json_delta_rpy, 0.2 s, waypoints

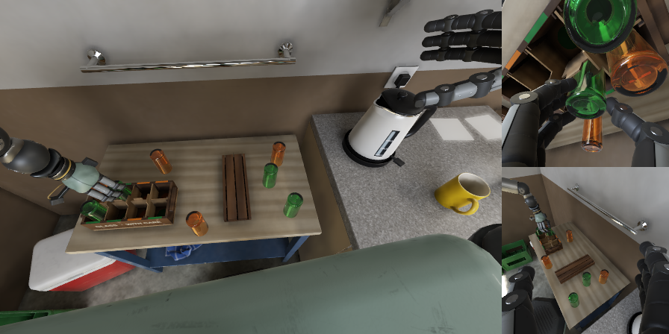R 353 -326 544, 57 69 -44, 79 -61 7, 126, tips 0 -75 145, 23 74 147, 0 74 147, -23 74 147. L 514 369 117, 12 -28 -95, 78 62 -8, 45, tips 0 33 144, 23 -19 147, 0 -29 147, -23 -18 146. Base. Camera 122 -13 708, 54 -10 -83, -19 -98 0

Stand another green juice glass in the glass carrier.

{"right": {"position": {"x": 0.0, "y": -0.1, "z": -0.1}, "rotation": {"roll": 0.1, "pitch": 0.0, "yaw": 0.0}, "thumb": {"thumb_x": 0.0, "thumb_y": 0.1, "thumb_z": 0.0}, "index": {"index_x": 0.0, "index_y": -0.1, "index_z": 0.0}, "middle": {"middle_x": 0.0, "middle_y": -0.1, "middle_z": 0.0}, "ring": {"ring_x": 0.0, "ring_y": -0.1, "ring_z": 0.0}}, "left": {"position": {"x": -0.1, "y": 0.4, "z": -4.9}, "rotation": {"roll": 0.1, "pitch": -0.1, "yaw": 0.0}, "grip": 0.24, "thumb": {"thumb_x": 0.0, "thumb_y": -20.7, "thumb_z": -6.0}, "index": {"index_x": 0.0, "index_y": 11.9, "index_z": -4.0}, "middle": {"middle_x": 0.0, "middle_y": 11.6, "middle_z": -2.9}, "ring": {"ring_x": 0.0, "ring_y": 11.7, "ring_z": -4.8}}}
